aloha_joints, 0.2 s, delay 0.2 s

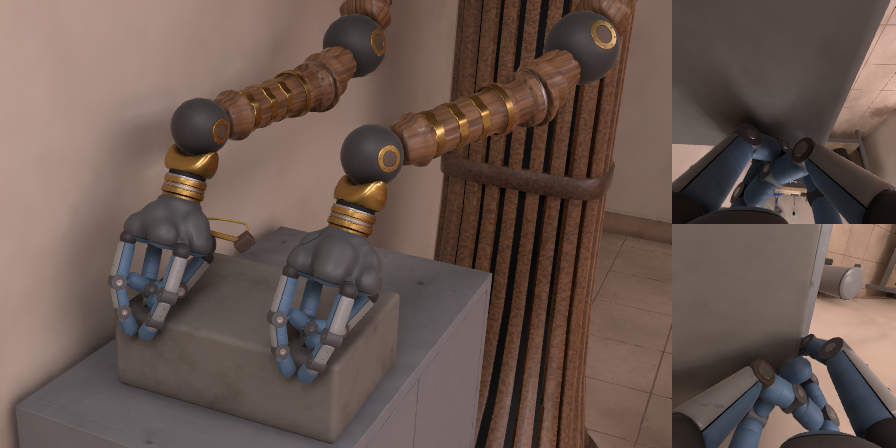R joints -10 42 24 50 -13 -61 30, 950 -253 104, 46 -2 -89, 69 -62 37, 0, tips 0 36 116, 20 5 182, 2 21 182, 21 1 137. L joints -3 51 -46 38 23 -55 -12, 940 -11 105, 45 -8 -89, -61 70 -38, 0, tips 0 -37 115, -19 -2 137, -4 -23 182, -20 -4 181. Torso joints 640. Camera 1856 451 722, -84 -39 -38, -44 90 3
[-0.053, 0.892, -0.803, 0.669, 0.408, -0.960, -0.202, 0.00, 0.000, -0.037, 0.115, -0.019, -0.002, 0.137, -0.004, -0.023, 0.182, -0.020, -0.004, 0.181, -0.175, 0.727, 0.414, 0.865, -0.226, -1.066, 0.527, 0.00, 0.000, 0.036, 0.116, 0.020, 0.005, 0.182, 0.002, 0.021, 0.182, 0.021, 0.001, 0.137, 0.640]

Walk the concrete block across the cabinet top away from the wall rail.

[0.025, 0.802, -0.830, 0.875, 0.346, -1.062, -0.158, 0.00, 0.000, -0.034, 0.122, -0.026, 0.001, 0.123, 0.004, -0.008, 0.175, -0.006, 0.006, 0.174, -0.210, 0.652, 0.421, 1.005, -0.202, -1.130, 0.524, 0.00, 0.000, 0.035, 0.121, 0.007, -0.005, 0.174, -0.003, 0.006, 0.175, 0.028, -0.001, 0.124, 0.640]
